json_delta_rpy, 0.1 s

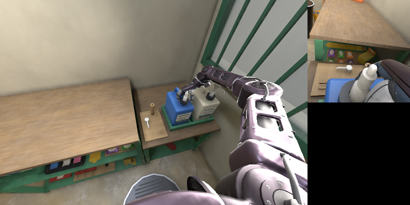R 499 -316 261, -35 13 -93, 52 85 -8, 59, tips 13 4 104, 20 75 105, 5 75 105, -8 34 55, -18 33 50. Base. Head -14 49. Camera 127 -22 735, 64 -16 -75, -25 -97 0

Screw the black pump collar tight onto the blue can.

{"arm": {"grip": 0.70, "thumb": {"thumb_x": 0.0, "thumb_y": 3.5, "thumb_z": 0.0}, "index": {"index_x": -0.1, "index_y": -3.2, "index_z": 0.0}, "middle": {"middle_x": 0.0, "middle_y": -2.4, "middle_z": 0.0}}}
